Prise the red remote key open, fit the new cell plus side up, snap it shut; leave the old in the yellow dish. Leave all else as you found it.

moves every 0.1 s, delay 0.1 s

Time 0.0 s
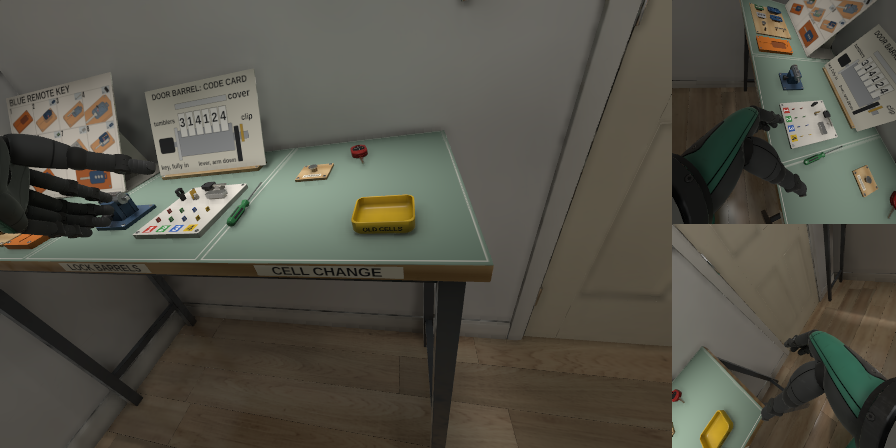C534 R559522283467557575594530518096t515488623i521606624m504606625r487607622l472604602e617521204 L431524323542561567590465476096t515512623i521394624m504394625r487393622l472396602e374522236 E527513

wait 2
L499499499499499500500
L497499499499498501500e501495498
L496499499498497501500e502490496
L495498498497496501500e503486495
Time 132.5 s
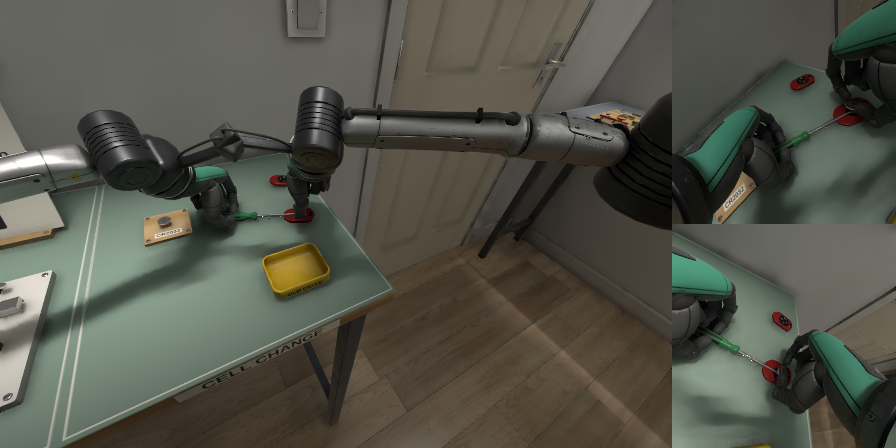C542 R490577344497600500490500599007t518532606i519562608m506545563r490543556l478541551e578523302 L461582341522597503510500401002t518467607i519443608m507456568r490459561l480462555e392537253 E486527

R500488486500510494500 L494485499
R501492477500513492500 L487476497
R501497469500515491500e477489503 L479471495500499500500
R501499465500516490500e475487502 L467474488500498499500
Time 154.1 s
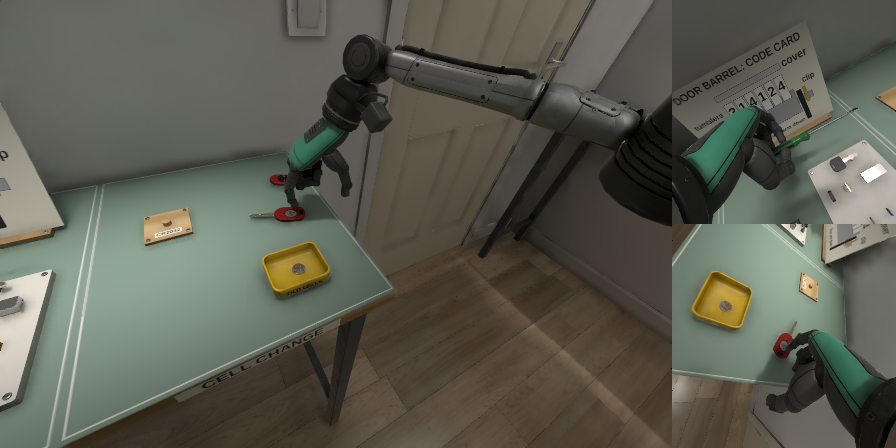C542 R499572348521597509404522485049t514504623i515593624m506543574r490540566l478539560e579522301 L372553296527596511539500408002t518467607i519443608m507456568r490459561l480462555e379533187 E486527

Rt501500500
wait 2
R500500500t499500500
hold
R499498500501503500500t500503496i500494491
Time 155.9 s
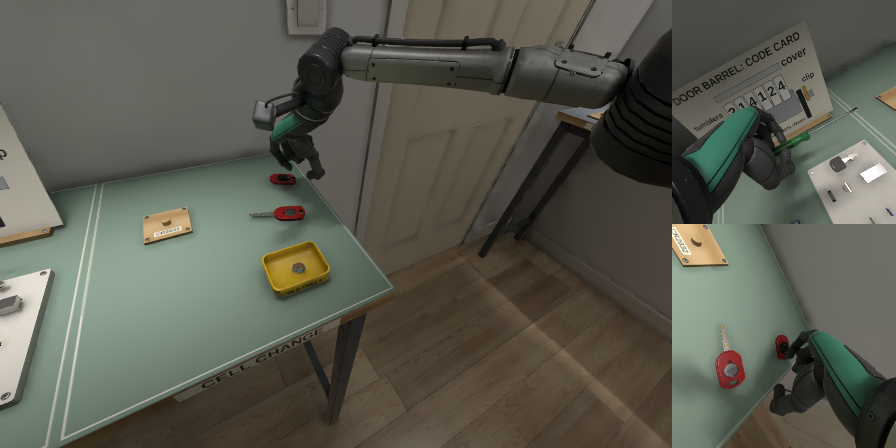C542 R488572363524597506430513571029t516516608i516577608m506543574r490540566l479539560e566512302 L372553295527596511539500408002t518467607i519443608m507456568r490459561l480462555e379533187 E486527

R487506517507530502500e463496502
R488506516506528502500e464498500
R490507515505525501500e465504500
R491504513505521501500
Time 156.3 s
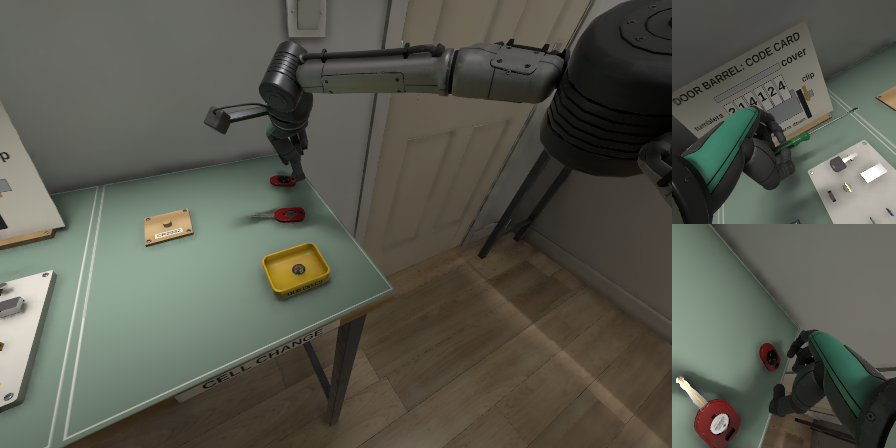C542 R483575370524597504464505593029t516516607i516578608m506543574r490540566l479539560e552512302 L372554296527596511539500408002t518467607i519443608m507456568r490459561l480462555e379533187 E486527

R493503509504516501500
R496502505503510501500
R498501502
R500500500500501500500
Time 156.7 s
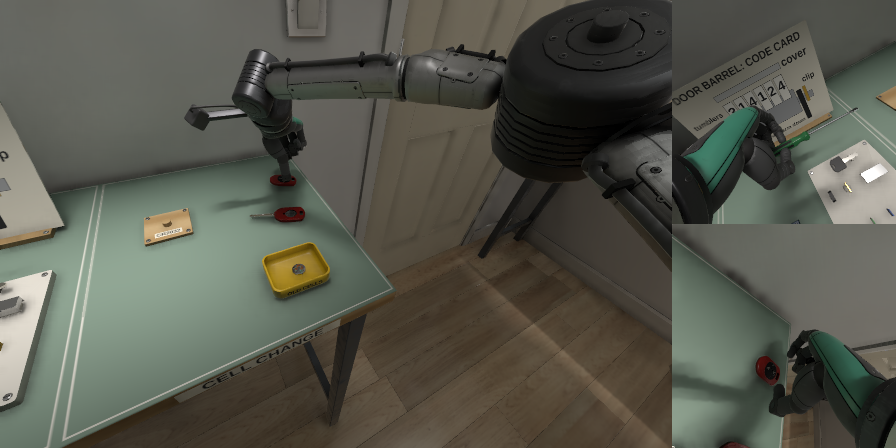C542 R480577373524597504483500599029t516516607i516578608m506543574r490540566l479539560e545514302 L372554296527596511539500408002t518467607i519443608m507456568r490459561l480462555e379533187 E486527

R500500500
hold
hold
R499506499
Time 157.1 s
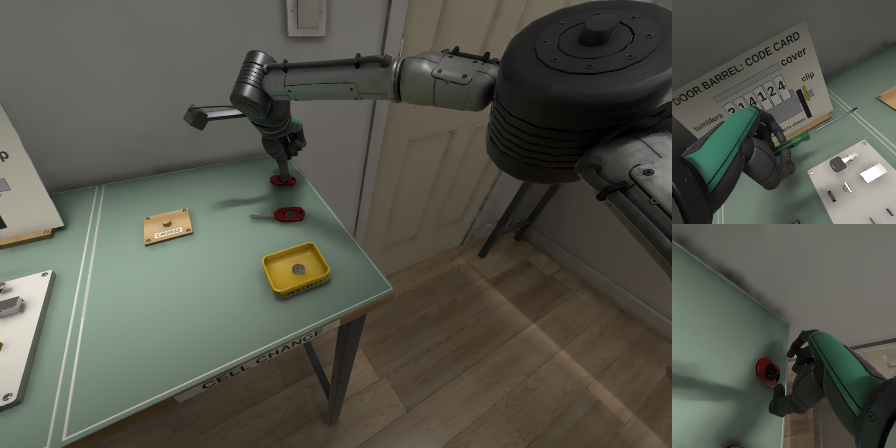C542 R480577373524597504483500599029t516516607i516578608m506543574r490540566l479539560e545514302 L372554296527596511539500408002t518467607i519443608m507456568r490459561l480462555e379533187 E486527

R498512498
R498516498
R499515499
R500513499500501500500
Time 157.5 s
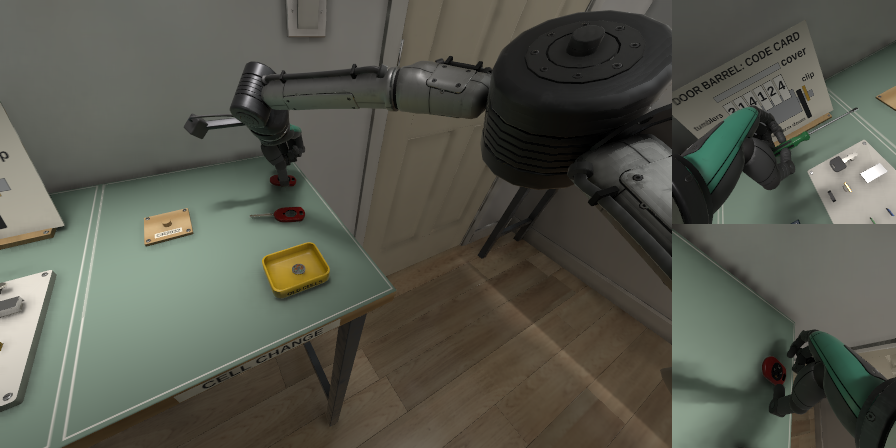C542 R480581373524597504483500599029t516516607i516578608m506543574r490540566l479539560e544517302 L372554296527596511539500408002t518467607i519443608m507456568r490459561l480462555e379533187 E486527

R500509499
R500505500
R500502500
hold
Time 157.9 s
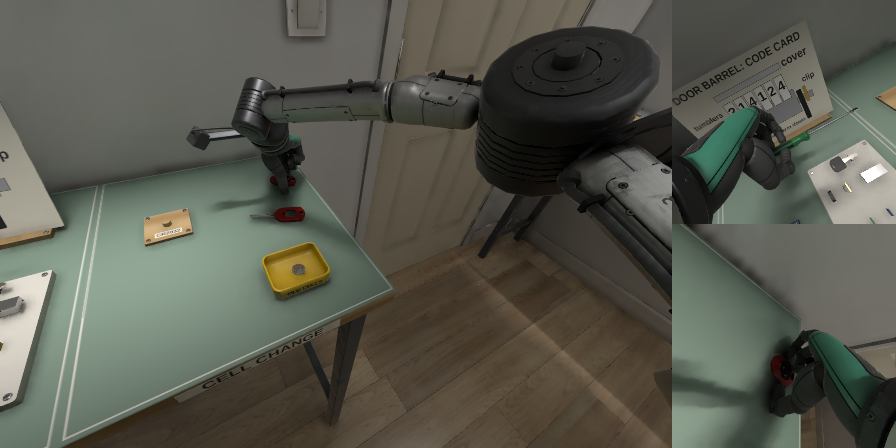C542 R479584373524597504484500599029t516516607i516578607m506543574r490540566l479539560e544518303 L372554296527596511539500408002t518467607i519443608m507456568r490459561l480462555e379533187 E486527

Rt499500500
hold
R500501500t501507499i501495500
R501499500
R500498500
Ri500495500
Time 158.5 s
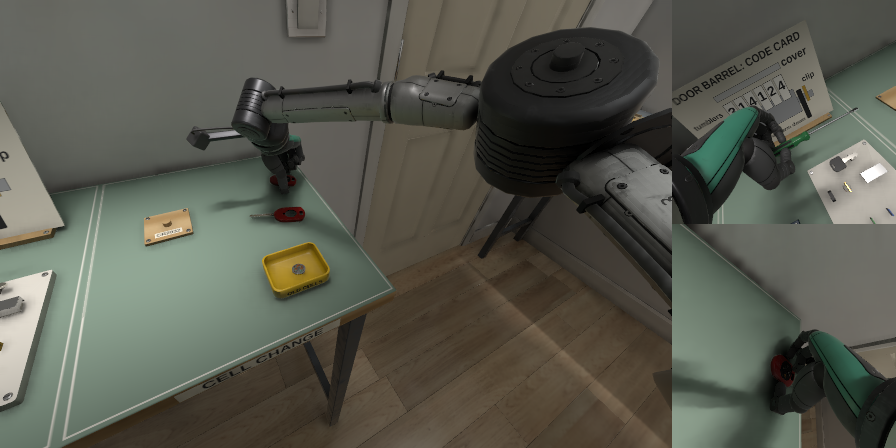C542 R479584372524597504484500599022t516522606i517574607m506543574r490540566l479539560e544518303 L372554296527596511539500408002t518467607i519443608m507456568r490459561l480462555e379533187 E486527

Ri500495500
Rt500499500
Rt499498500i500499500l500500499
Rt500501499i501498498m500500497r500500498l500500498
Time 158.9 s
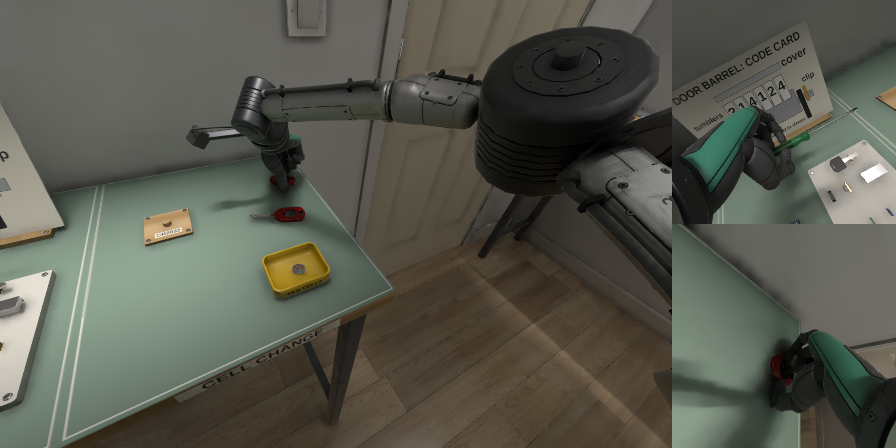C542 R479584373524597504484500599020t517522606i517570608m506543574r490540566l479539560e544518303 L372554296527596511539500408002t518467607i519443608m507456568r490459561l480462555e379533187 E486527

Rt500504499i500497498r500500497l501500497
Rm500500497
Rt500506499i500495499m500500497r500500497l501501497
Ri501494499m500500497r500500497
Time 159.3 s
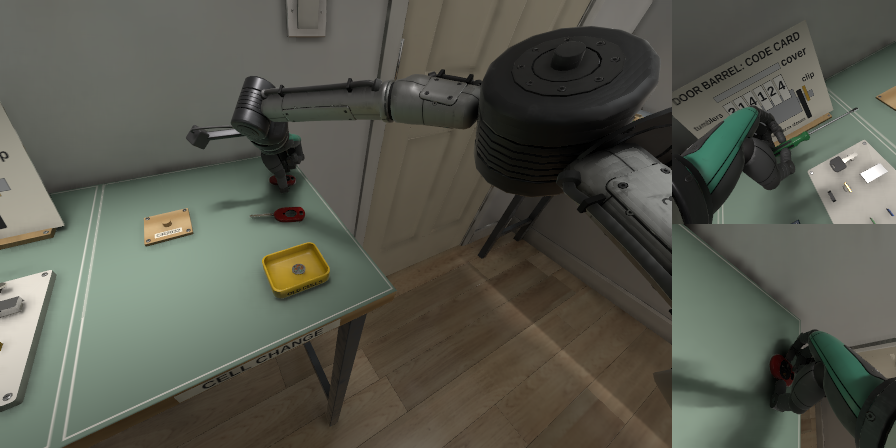C542 R479584373524597504484500599020t517522606i517570607m506543571r490540563l479539557e544518303 L372554296527596511539500408002t518467607i519443608m507456568r490459561l480462555e379533187 E486527

Rm500500497l500500498
R501499499m500500497r500500497l500500498
R501494498m500500497l500500498
R502488495501500499500
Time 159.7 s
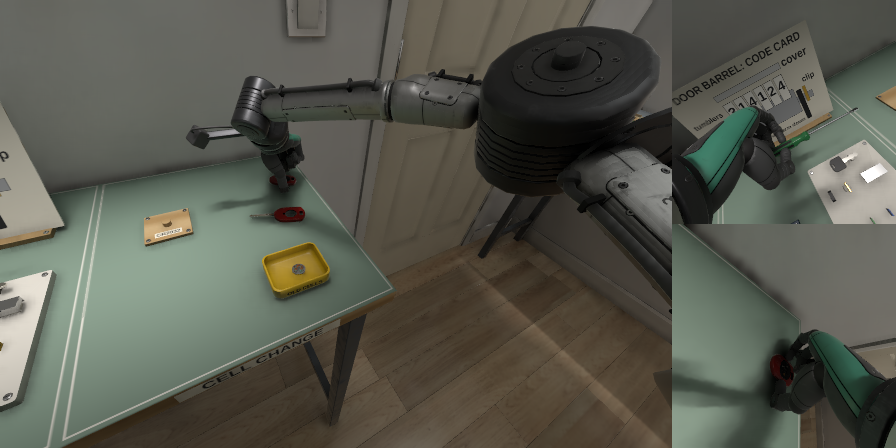C542 R479584372524597504484500599020t517522607i517570608m506544567r490540560l479540554e544517303 L372554296527596511539500408002t518467607i519443608m507456568r490459561l480462555e379533187 E486527

R504484486m500500497r500501497l500501498e508483497
R506485476502500498500e514480496
R510490464502500498500e523487499
R511495457502500498500t501505498m500501498r499501499l500501499
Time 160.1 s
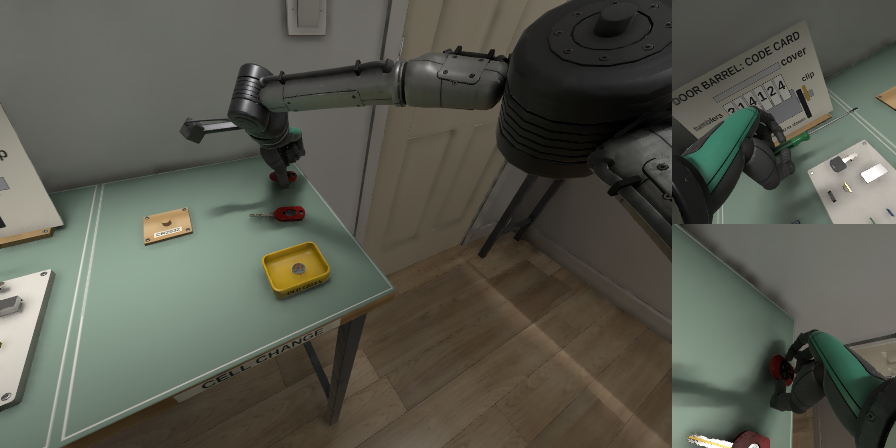C542 R481578366526596506484498599020t517522607i517570608m506544564r490541557l479541552e550511301 L372554295527596511539500408002t518467607i519443608m507456568r490459561l480462555e379533187 E486527

R512499457501500498500
R511498461501501498500
R509499469501501498500r500502499l500500499
R506500477
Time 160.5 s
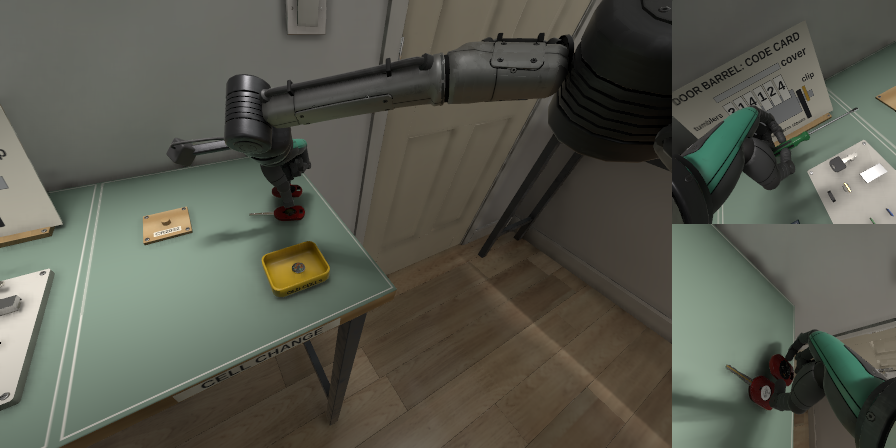C542 R486577348528596509484496599020t517523607i517570608m506545563r490542556l478542551e557507300 L372553295527596511539500408002t518467607i519443608m507456568r490459561l480462555e379533187 E486527

R503500487500500499500
hold
hold
hold
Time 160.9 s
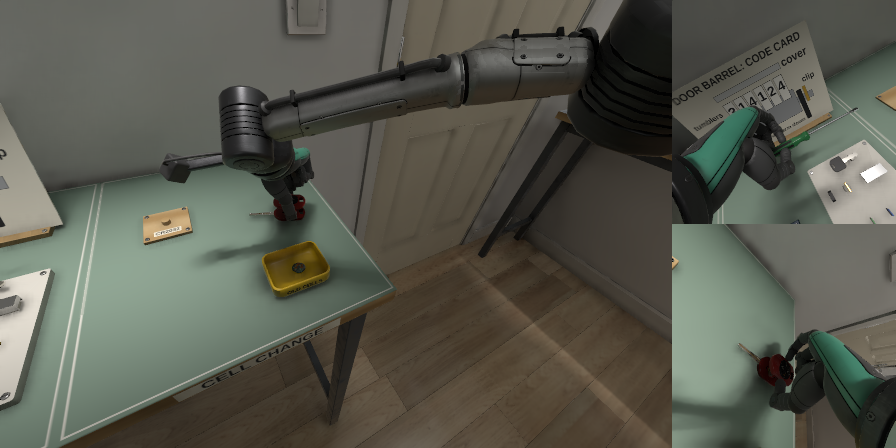C542 R487577345529595509484495599020t517523607i517570608m506545563r490543556l478542551e558506300 L372553295527596511539500408002t518467607i519443608m507456568r490459561l480462555e379533187 E486527

hold
R499506499501499501500
R499512499502499502500
R500513499
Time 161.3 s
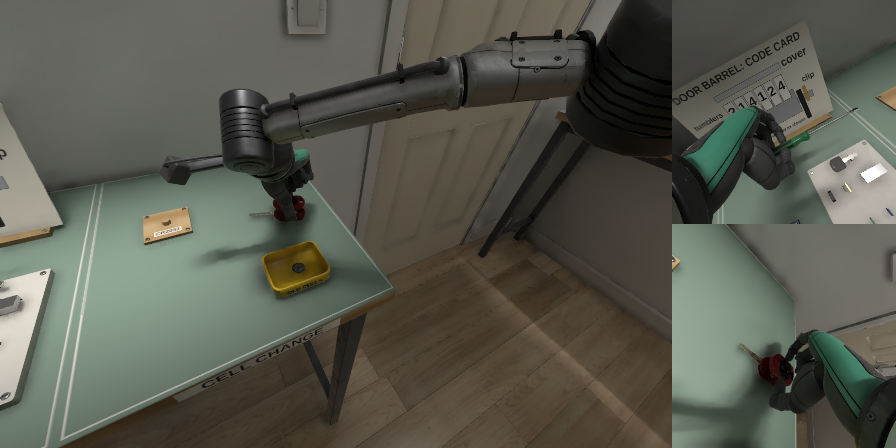C542 R487579345528596510483494598020t517523607i517570608m506545563r490543556l478542551e558507301 L372553295527596511539500408002t518467607i519443608m507456568r490459561l480462555e379533187 E486527

R500510499e499500500
Re499500500
hold
hold
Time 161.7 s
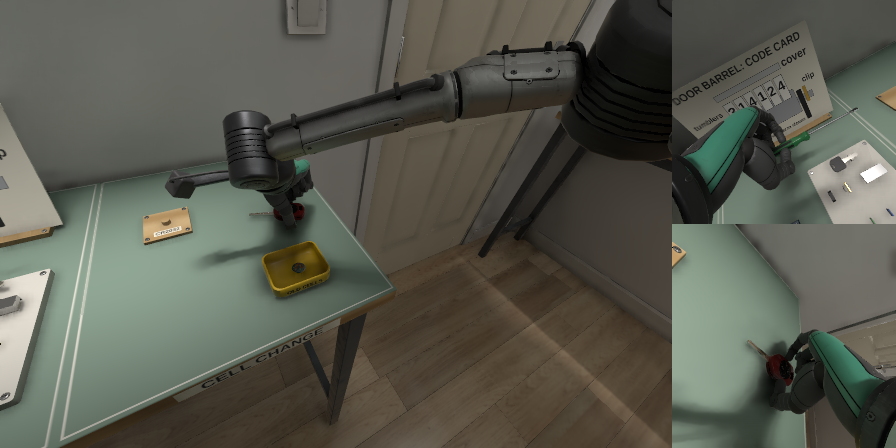C542 R487581344527596511483494598020t517523606i517570608m506545563r490543556l478542551e558508301 L372553295527596511539500408002t518467607i519443608m507456568r490459561l480462555e379533187 E486527

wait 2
Rt500503499i501497499
R500499500t499500500i500499500
R500497500t500499500i500501500
R500496500t500498500i500502500
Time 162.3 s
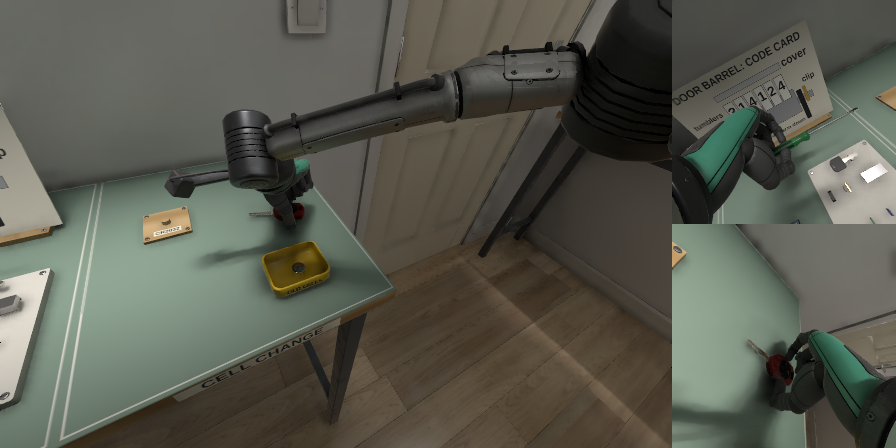C542 R487581344527596511483494598020t517522607i517571608m506545563r490543556l478542551e558508301 L372553295527596511539500408002t518467607i519443608m507456568r490459561l480462555e379533187 E486527

R500494500t500497500i500503500
R500491500t499494501i499507500m500499504r500499502l500499501
R501487500t498489507i498511506m500499506r500498506l501498505
R501485500t498487514i498515515m500500507r500499504l500499504
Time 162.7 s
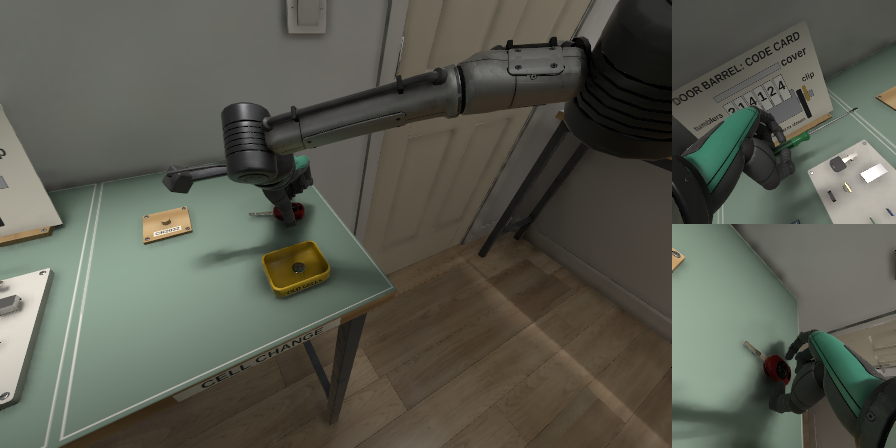C542 R487579344527596511483494598027t517518607i517575608m506544564r490542557l478541551e559506300 L372553295527596511539500408002t518467607i519443608m507456568r490459561l480462555e379533187 E486527

R501484500497500502500t499488515i499508514m500500506r500497505l500499503
R501484500492501505500m500500506r500498504l501498503e509496498
R502484497488501507500i500501503l501498503e513497498
R504485493486502508500l501499503
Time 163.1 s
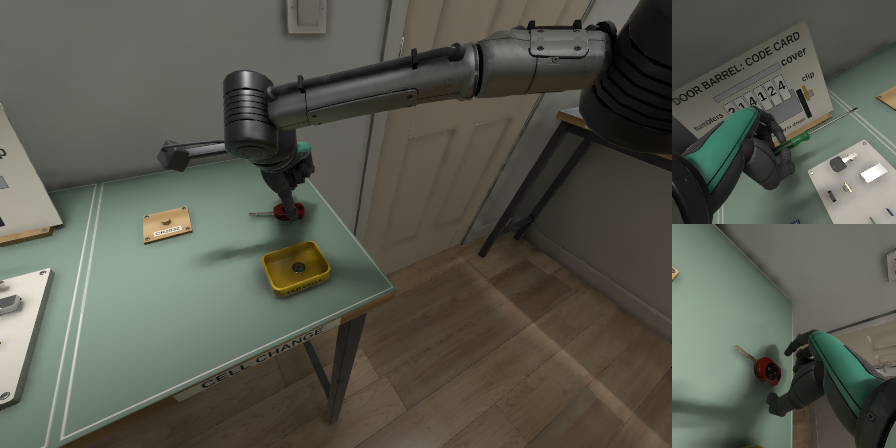C542 R487573344523597504484500599046t515504623i515586623m506544573r490539563l478539556e562505299 L372554295527596511539500408002t518467607i519443608m507456568r490459561l480462555e379533187 E486527

R506491487485502508500r500500502
R507496484486502508500i500501500r500501501
R506499485488502507500r500501501l500501501
R504499489491501505500r500501501
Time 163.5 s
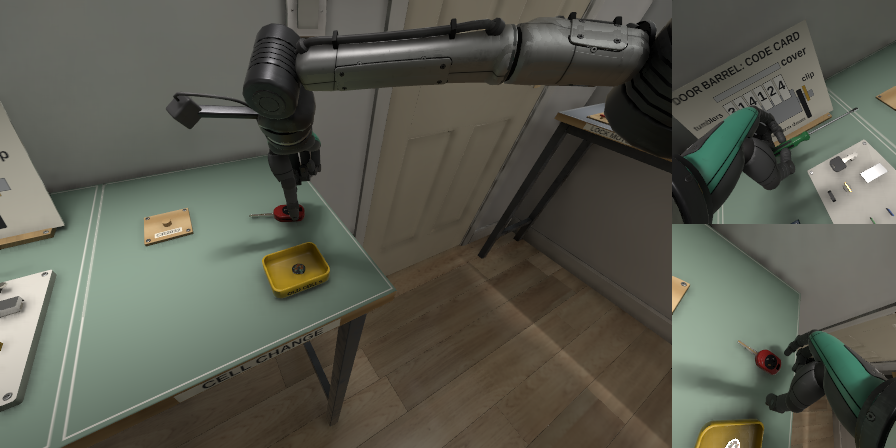C542 R489570338512598485486517598047t515504623i515589624m506544574r490540565l479538558e570507299 L372554296527596511539500408002t518467607i519443608m507456568r490459561l480462555e379533187 E486527

R502499494
Rl500500501
R500500499
hold
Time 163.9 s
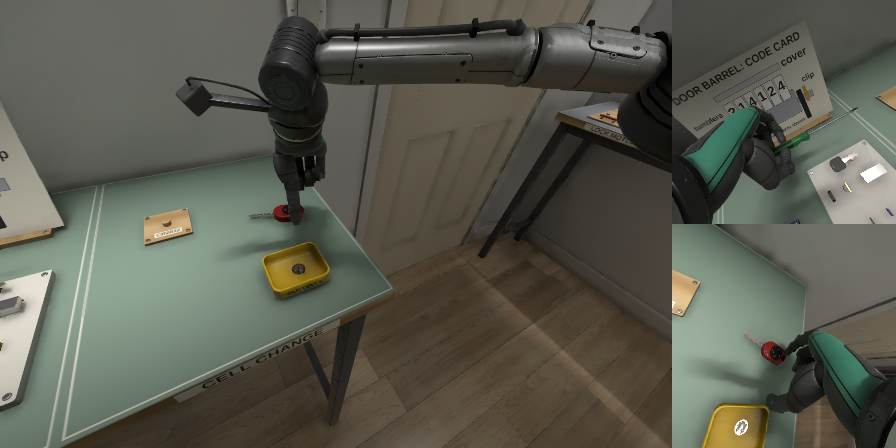C542 R489570336509597479486522596047t515504623i515589624m506544574r490540566l478539560e571508299 L372554296527596511539500408002t518467607i519443608m507456568r490459561l480462555e379533187 E486527

hold
hold
hold
R501501500
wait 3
R497503496
